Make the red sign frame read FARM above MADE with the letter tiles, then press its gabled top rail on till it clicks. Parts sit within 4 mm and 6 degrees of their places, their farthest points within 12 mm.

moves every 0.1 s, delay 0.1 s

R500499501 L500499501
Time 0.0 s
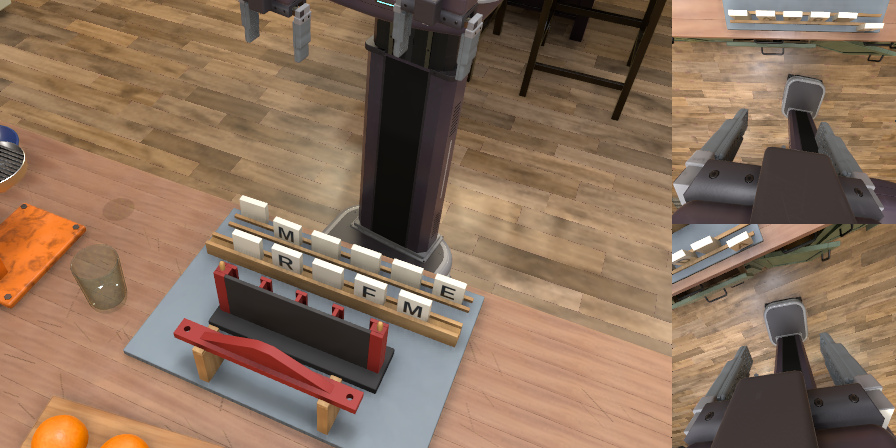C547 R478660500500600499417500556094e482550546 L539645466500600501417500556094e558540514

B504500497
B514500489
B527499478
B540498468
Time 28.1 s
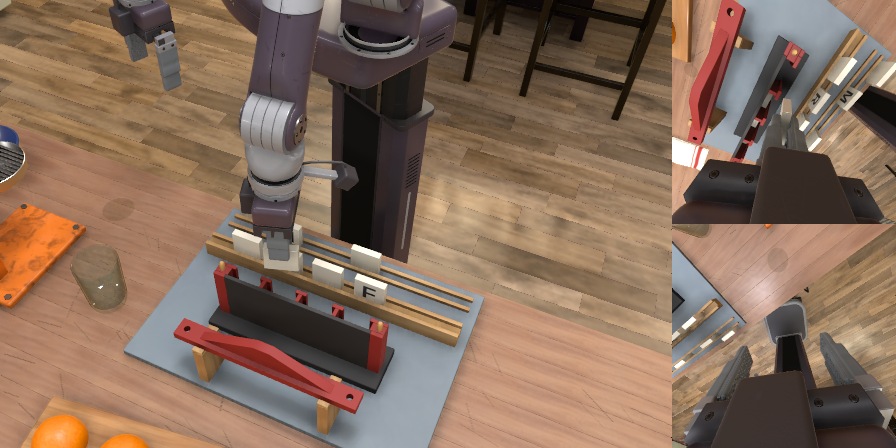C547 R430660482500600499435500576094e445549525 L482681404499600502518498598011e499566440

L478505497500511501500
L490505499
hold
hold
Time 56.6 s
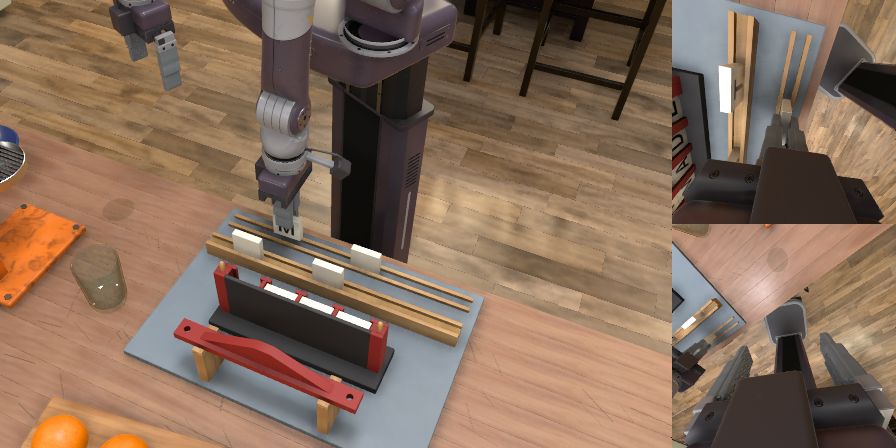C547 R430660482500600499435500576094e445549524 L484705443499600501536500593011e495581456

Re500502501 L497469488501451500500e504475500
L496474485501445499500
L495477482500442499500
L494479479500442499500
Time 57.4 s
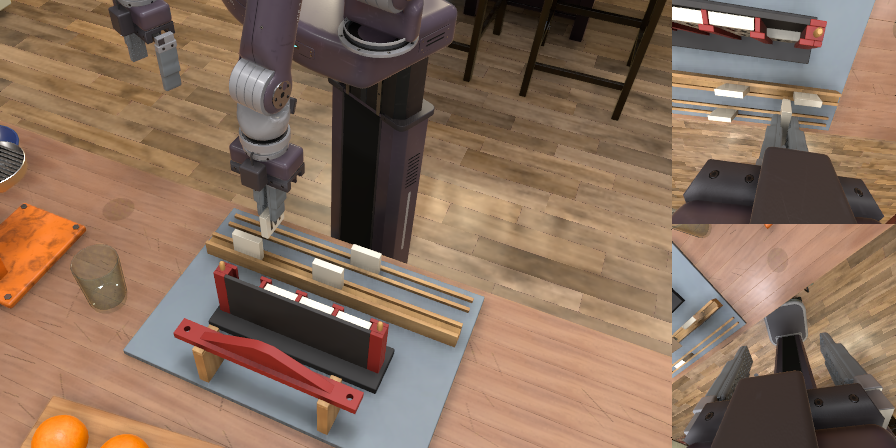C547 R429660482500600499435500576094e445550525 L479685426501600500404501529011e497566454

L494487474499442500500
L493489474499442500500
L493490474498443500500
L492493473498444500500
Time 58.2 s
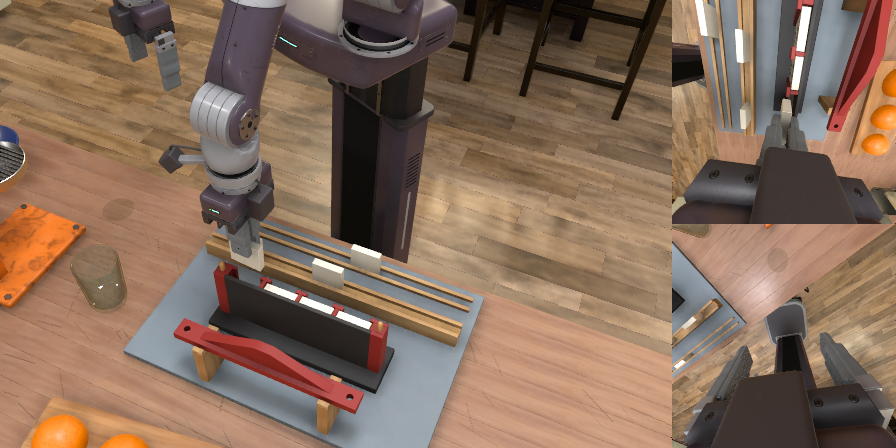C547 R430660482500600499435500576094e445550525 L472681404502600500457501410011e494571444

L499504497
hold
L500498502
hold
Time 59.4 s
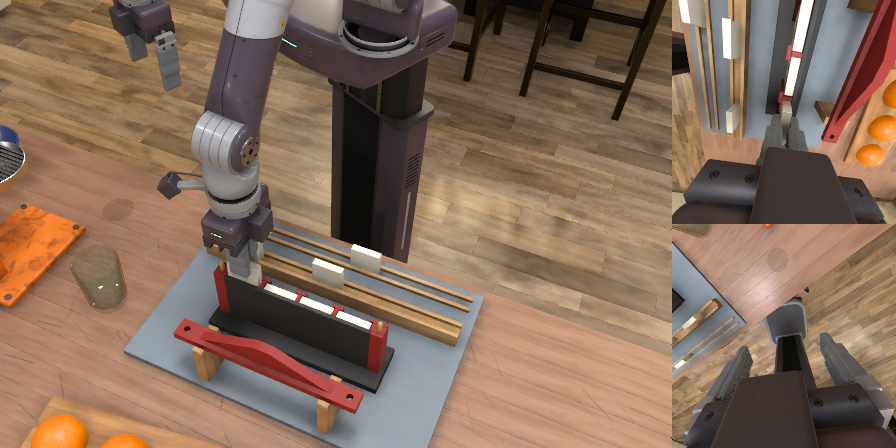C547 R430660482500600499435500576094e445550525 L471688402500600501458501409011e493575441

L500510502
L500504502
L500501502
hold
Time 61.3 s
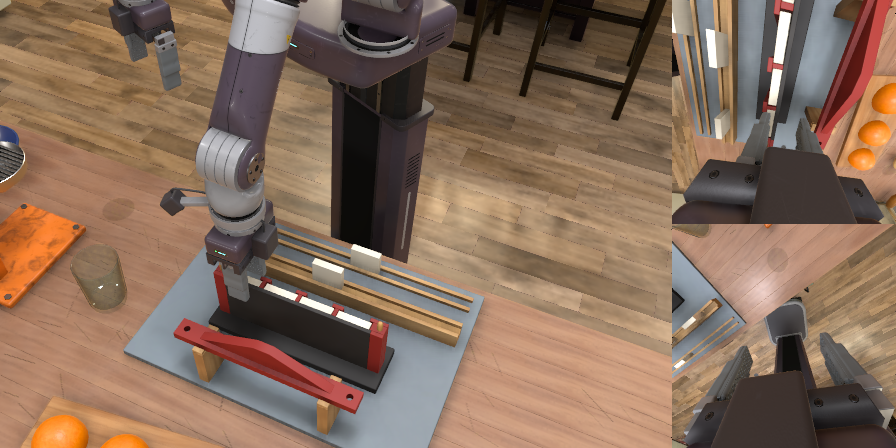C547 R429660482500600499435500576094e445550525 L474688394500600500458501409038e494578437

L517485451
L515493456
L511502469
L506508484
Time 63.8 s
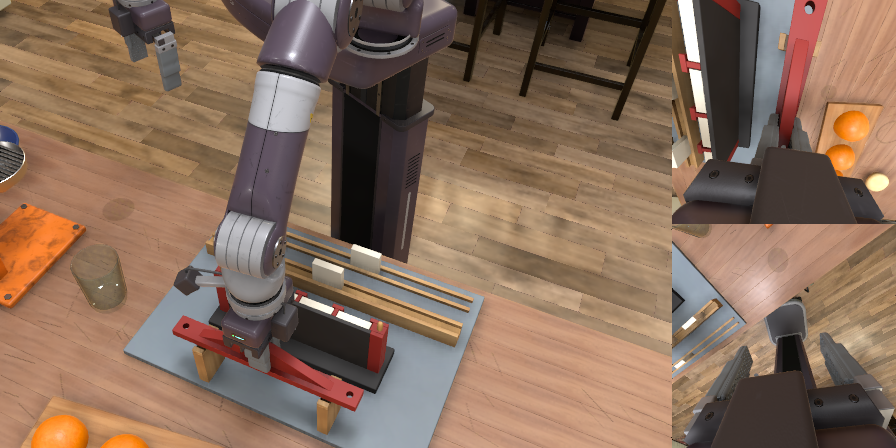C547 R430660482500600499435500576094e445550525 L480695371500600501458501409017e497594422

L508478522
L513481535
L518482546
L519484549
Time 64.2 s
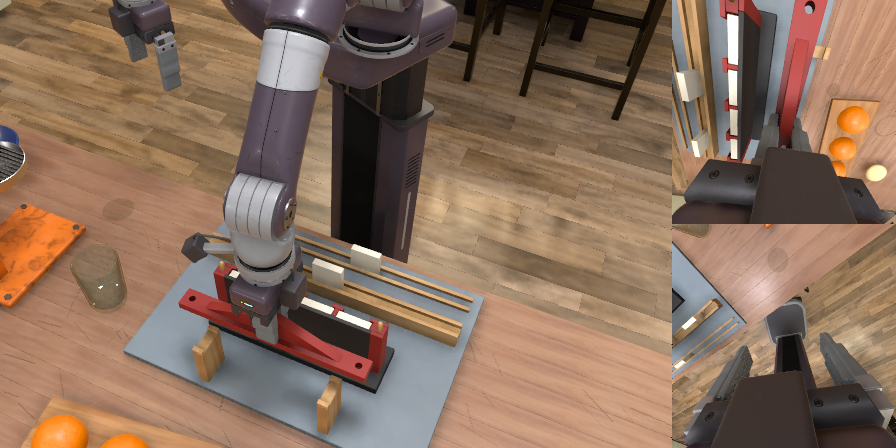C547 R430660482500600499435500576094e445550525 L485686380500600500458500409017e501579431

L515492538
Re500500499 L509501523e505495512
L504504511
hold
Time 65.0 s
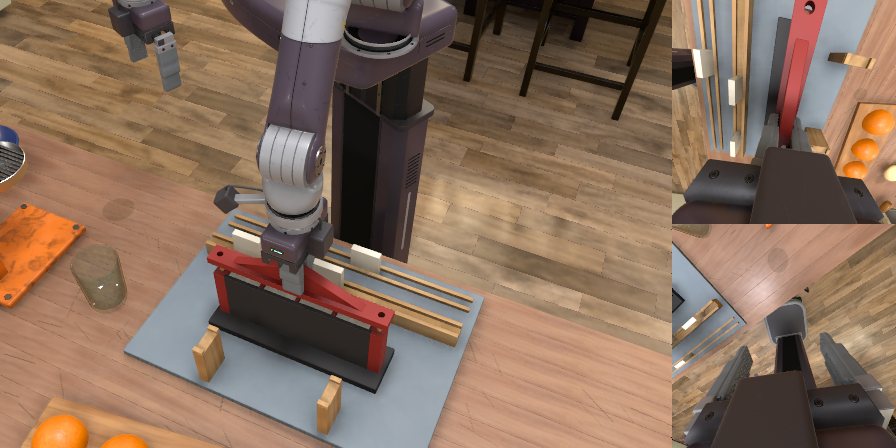C547 R430660482500600499435500576094e445550525 L491684394500600501458501409017e504574438

hold
L500498502
L500498502
hold
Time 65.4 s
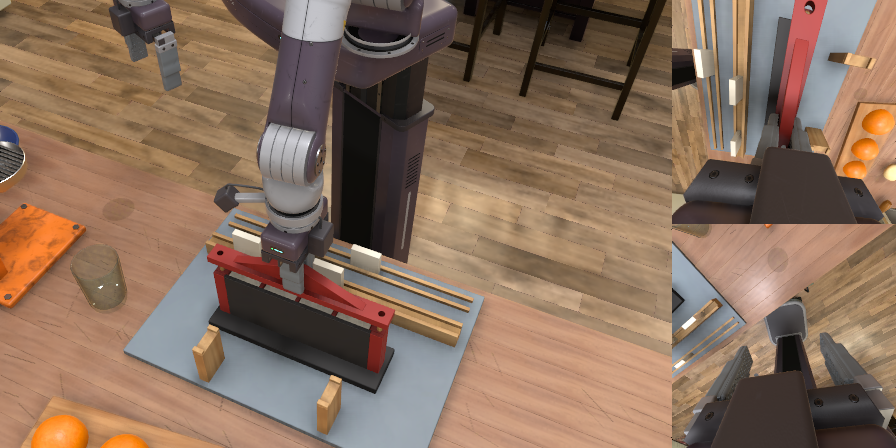C547 R430660482500600499435500576094e445550525 L491684394500600501458501409017e504574438

hold
L500500501
L500502501
L500504501
L500505501
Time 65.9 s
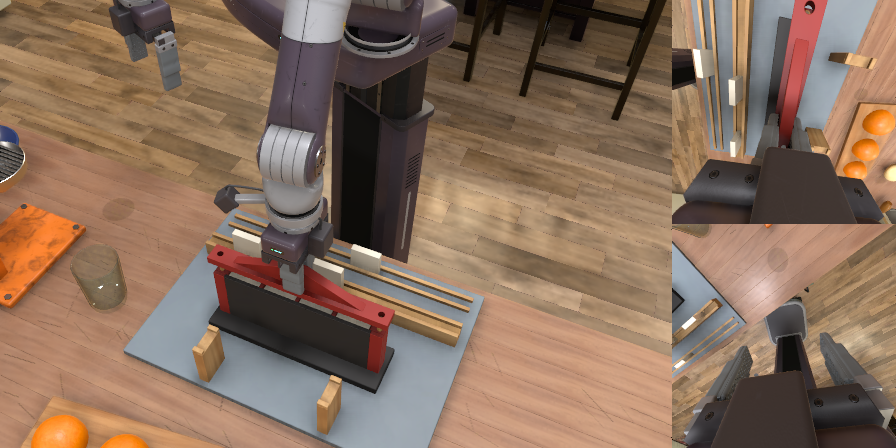C547 R430660482500600499435500576094e445550525 L491685394500600501458501409017e504574438

L500505502
L500504502
L500504502
L500505502
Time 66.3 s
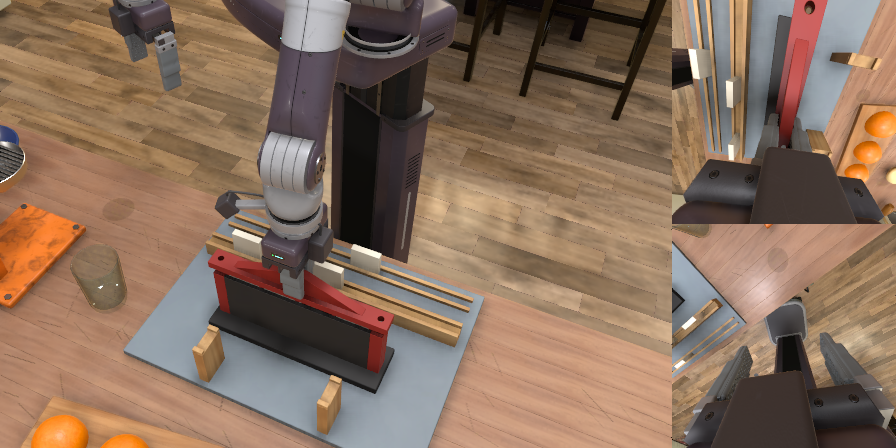C547 R430660482500600499435500576094e445550525 L491687394500600501458501409017e504576437

L500505501
L500505501
L500504501
L500504502
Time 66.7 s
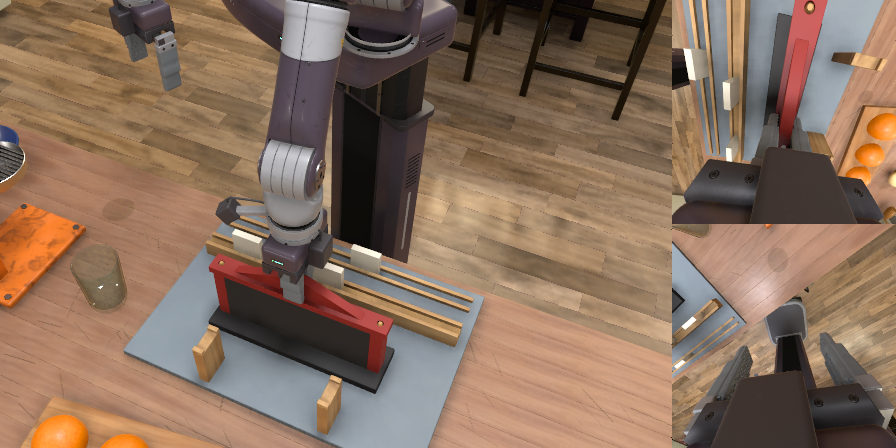C547 R430660482500600499435500576094e445549525 L491689394500600501458501409017e503577435

L500507502
L500509502
L500511502
L500513502
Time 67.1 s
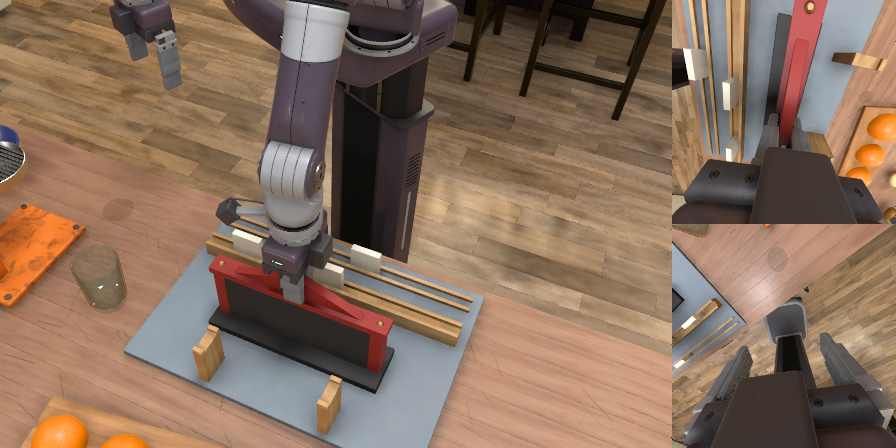C547 R430660483500600499435500576094e445550524 L491690394500600501458501409017e503578435

L500516502
L500518502
L500501498500500500500
hold
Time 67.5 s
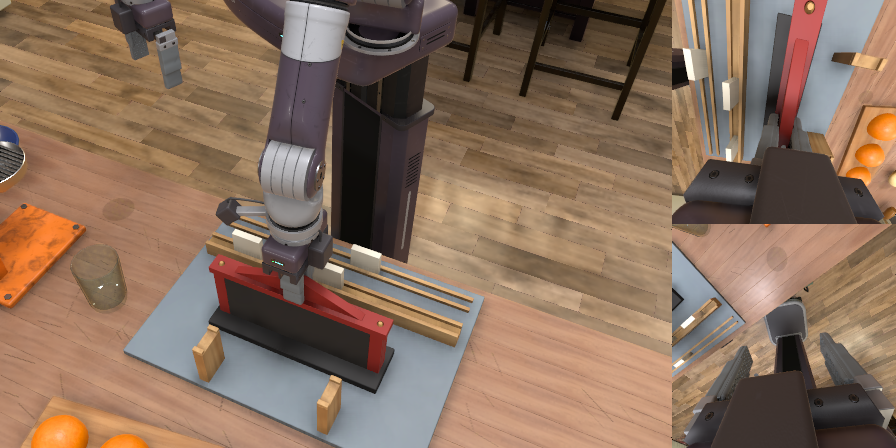C547 R430660483500600499435501576094e445550524 L491690394500600501458501409017e503578434

hold
L500501499
hold
hold
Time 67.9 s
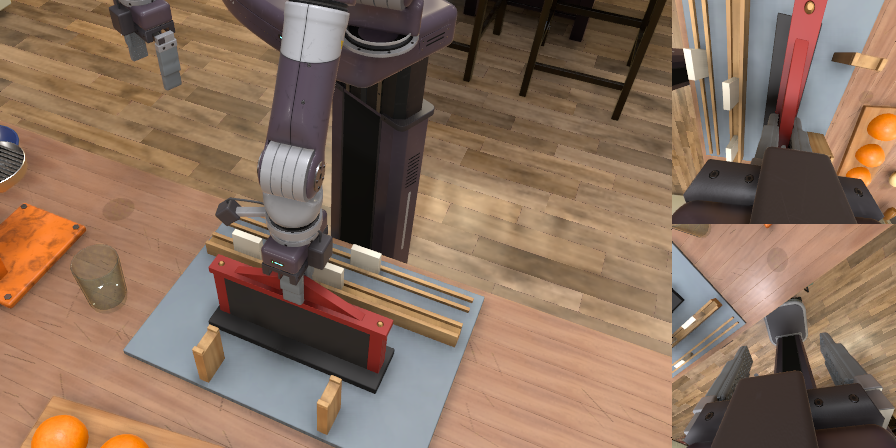C547 R430660482500600499435500576094e445550525 L491690394500600501458501409017e503578435

hold
L499499498
R500500500 L500497498
L500496499
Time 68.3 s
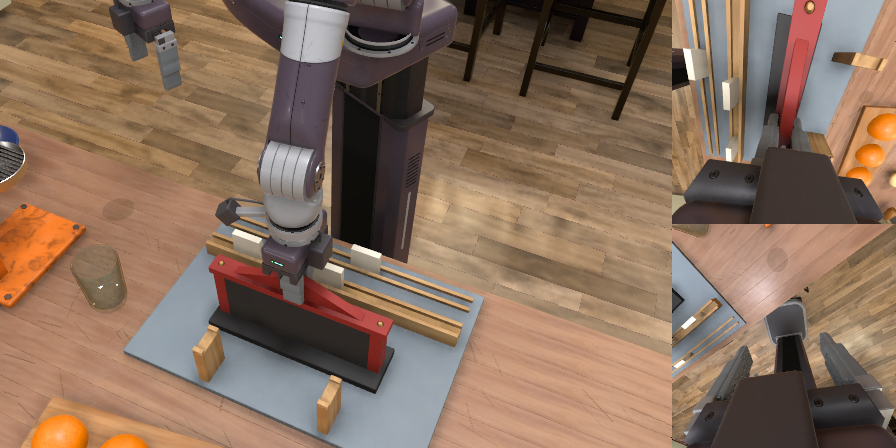C547 R430660482500600499435500576094e445550525 L491690394501600501458501409017e503578435

hold
hold
hold
L500498499500500500531
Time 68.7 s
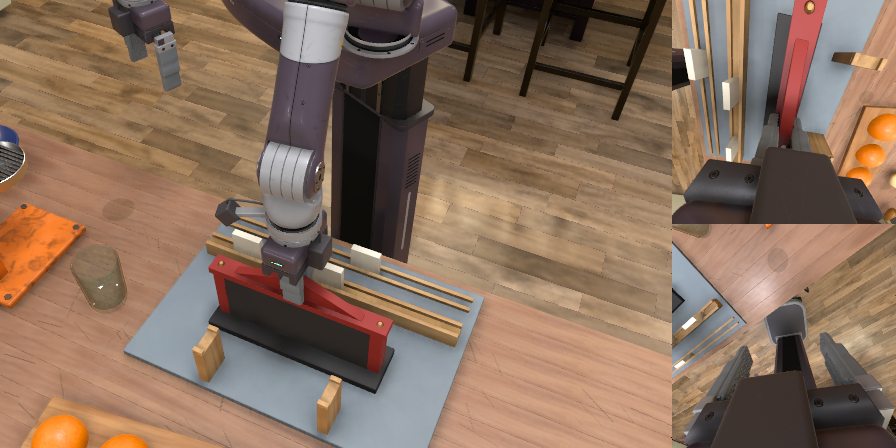C547 R430660482500600499435500576094e445550525 L491690394501600501458501409017e503578435

hold
L500499500500500500500
L500497501
L500490502
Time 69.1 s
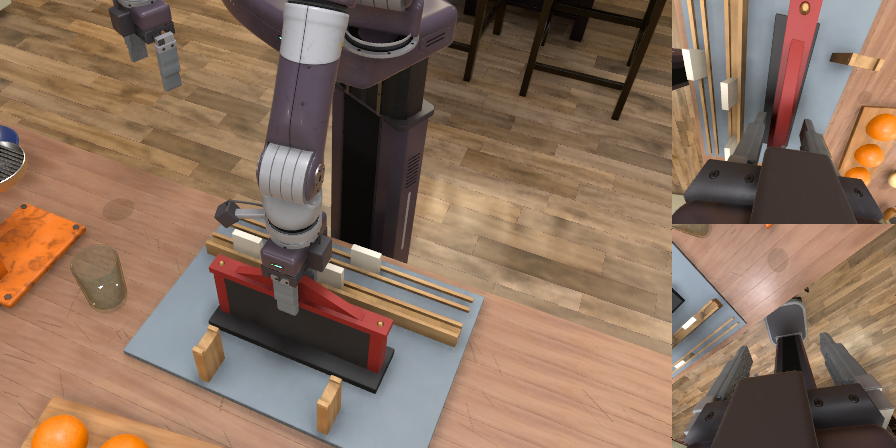C547 R430660482500600499435500576094e445550525 L490689393501600501458501409048e503578435

L500480503500500500540
L501467504500500500540
L502458507500500500516
L508458520
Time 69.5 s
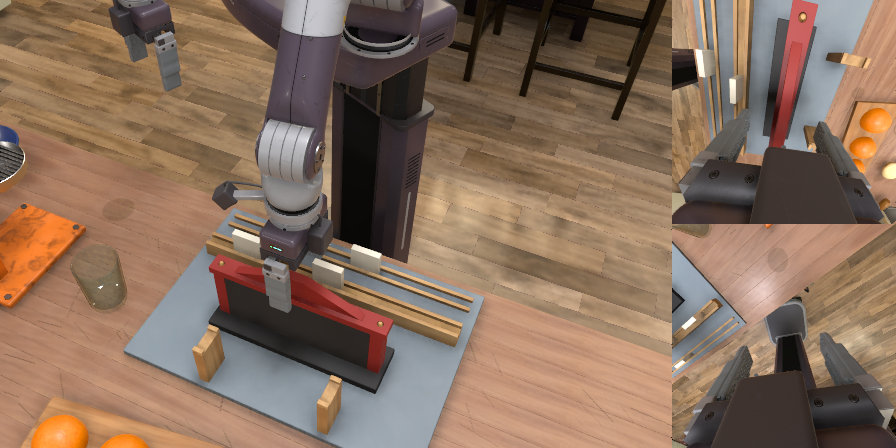C547 R430660482500600499435500576094e445550525 L491680393500600501458501409094e504573438

L514463534
L518473545
L519481548
L515489539
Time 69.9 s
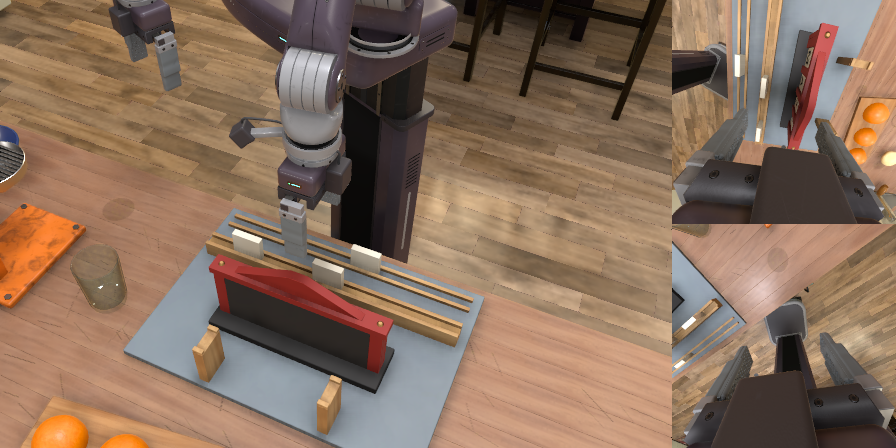C547 R430660482500600499435500576094e445550525 L498666409500600500458500409094e511558456

Re501500500 L510493525e505488515
L504497512e502493504
L501499504
hold
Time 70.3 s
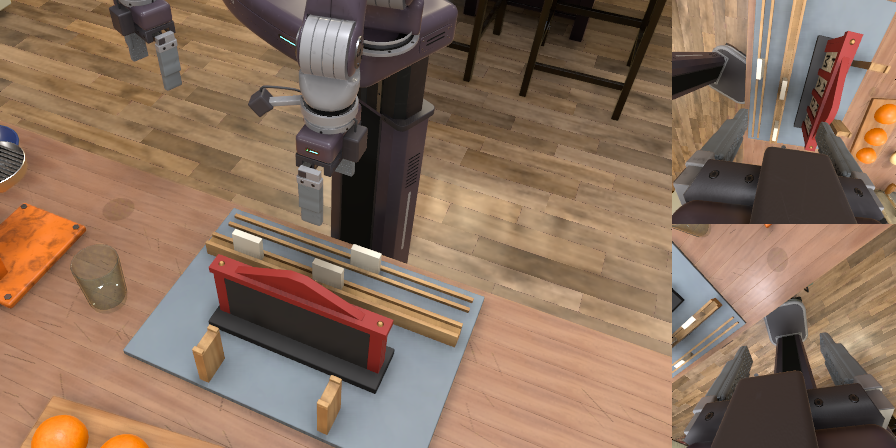C547 R430660482500600499435500576094e445550525 L501664415500600501458501409094e512554460

hold
hold
hold
hold
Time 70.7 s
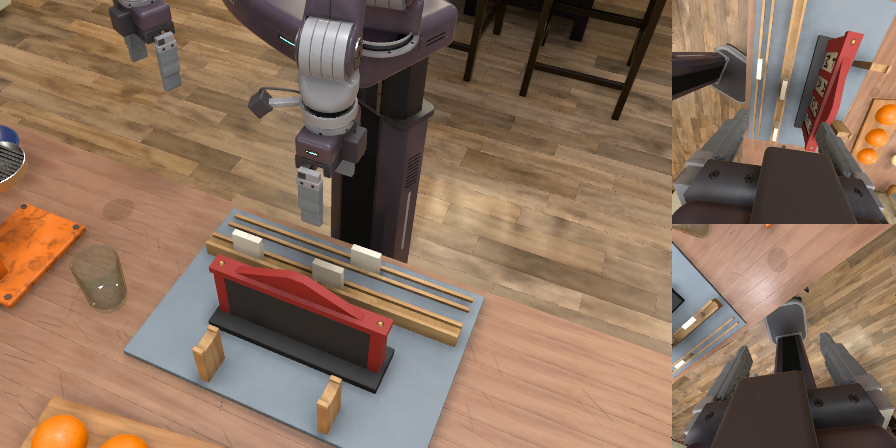C547 R430660482500600499435500576094e445550525 L501664415500600501458501409094e512555460

hold
hold
hold
hold
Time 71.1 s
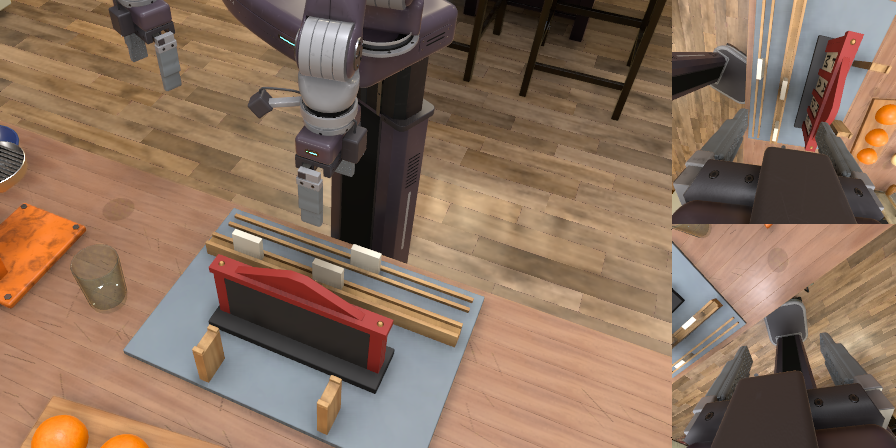C547 R430660482500600499435500576094e445550525 L501664415500600501458501409094e512555460

hold
hold
hold
hold
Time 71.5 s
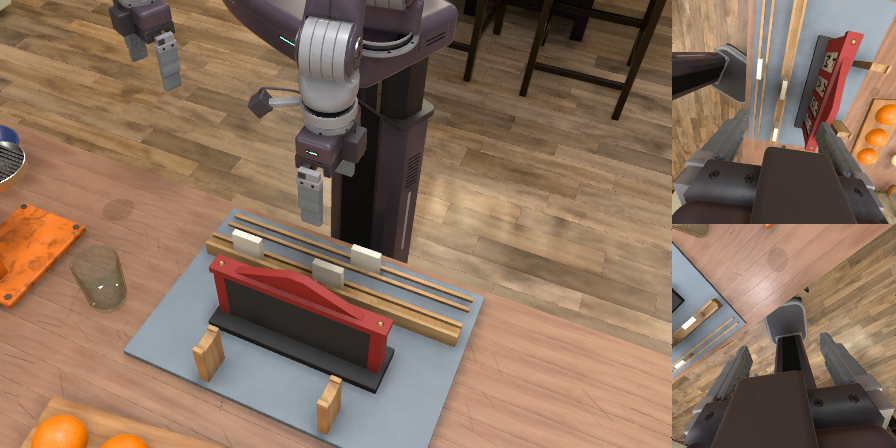C547 R430660482500600499435500576094e445550525 L501664415500600501458501409094e512555460

done
